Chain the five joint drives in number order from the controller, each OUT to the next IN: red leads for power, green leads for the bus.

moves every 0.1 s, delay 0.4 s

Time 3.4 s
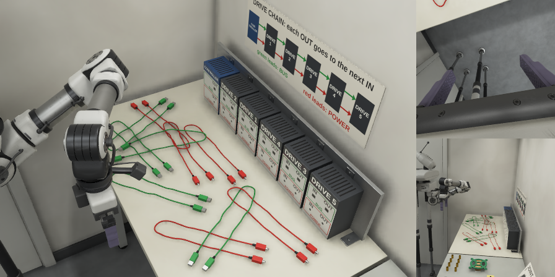C543 R448694395500600500543500410110e438656482

hold
B502497500
B507490500
B513480500
B519471501
B523465501
B524464501
B521467500
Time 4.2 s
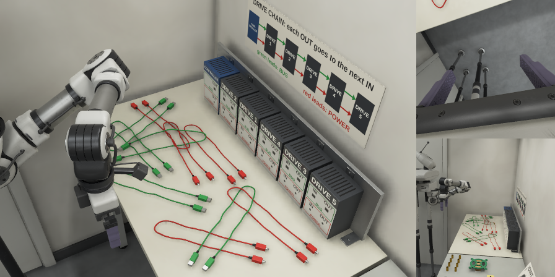C543 R449693394500600500543500410110e440656481

B516475500
B510484500
hold
hold
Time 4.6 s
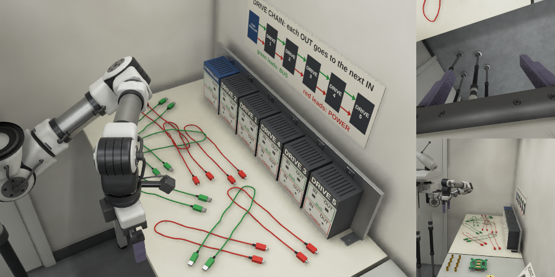C543 R464694385500600500543500410110e453656473

hold
hold
hold
hold
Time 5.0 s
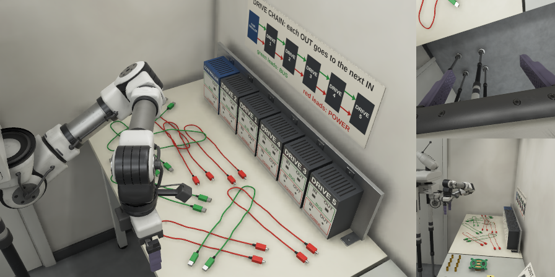C543 R470694381500600500543500410110e460656468

hold
R507499507498494500460
R515498516495488500460
R526497527491479500460
R532496534489474501500
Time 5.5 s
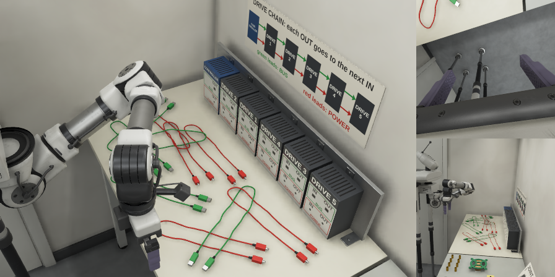C543 R470694382500600500543500410110e460656469

R537496538488471501460
R537495538488470501460
R538495538489470500500
R538495538489470500500
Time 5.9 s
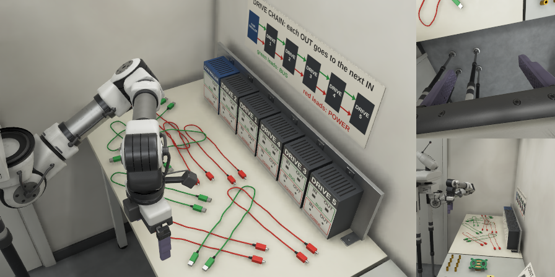C543 R475693387500600494556495417099e456658476

R538496539488470500500
R537496538488471500500
R531496532490477500500
R523497523493483500500
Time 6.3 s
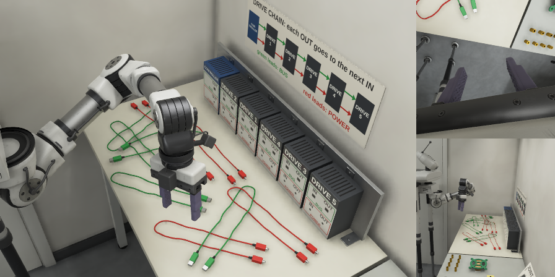C543 R490691403505597478584484449061e446664490

R512498512497490500500
R504499504
hold
hold
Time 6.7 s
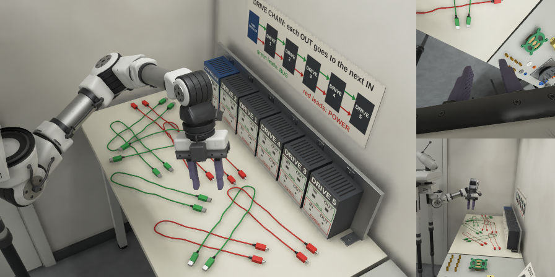C543 R504689418516593467597479487045e438669498

R500500499
R499500496498500500500
R498499491495500501500e499501501
R495498485492500503500e498499501
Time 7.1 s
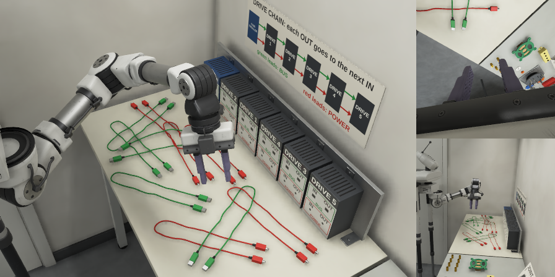C543 R507689421519592466598479497045e437669499

R494497478489500504500e498498501
R491495472485500505500e499501501
R490491467481499507500e498502502
R489486463478498509500e498503502
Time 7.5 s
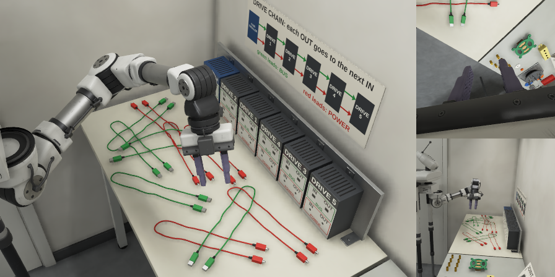C543 R506689419518591462598480497045e437669499

R488481460475496511500e498502502
R488476458472494513500e497503503
R490469460469492516500e497503503
R494464463468490519500e498505503
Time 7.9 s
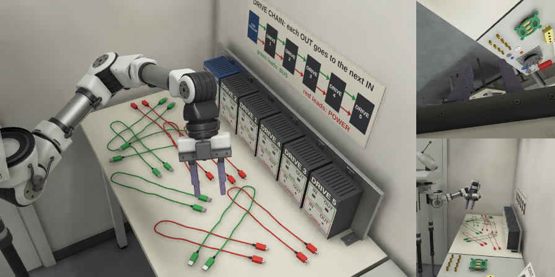C543 R503686407511581443599488502045e436669500

R500459467466488522500e498505503
R507456473465485525500e497504503
R516456482465482528500e497505503
R526459492466480532500e497507504
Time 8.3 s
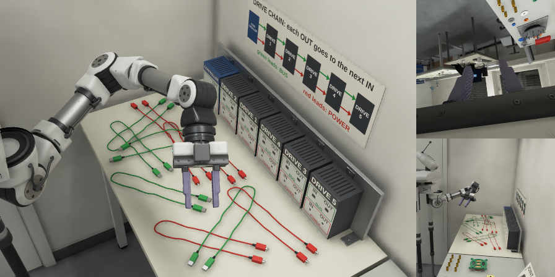C543 R499676390505555417599509512045e435669500

R536466502467478535500e497507504
R544477511468476538500e497505503
R550491519470475541500e496505504
R553508526472474543500e497505503
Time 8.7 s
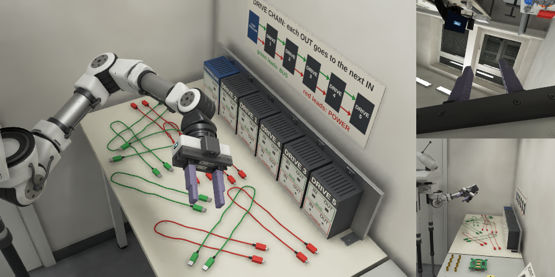C543 R503659381514515402585550519045e434670501

R553526533475473545500
R547545537479472546500
R538560539482472547500e496503503
R525572538485473548500e497505503
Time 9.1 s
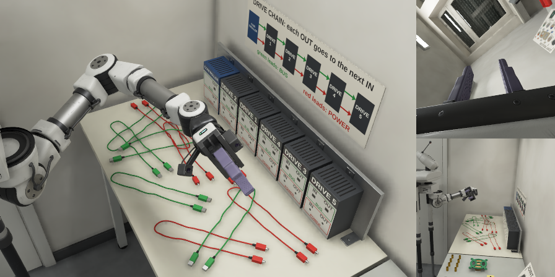C543 R518651385541490409548587512045e433672502

R512581537488474548500e497504503
R497585535492476547500e497502502
R483584535494476546500e495501503
R472581539495476545500e491500505
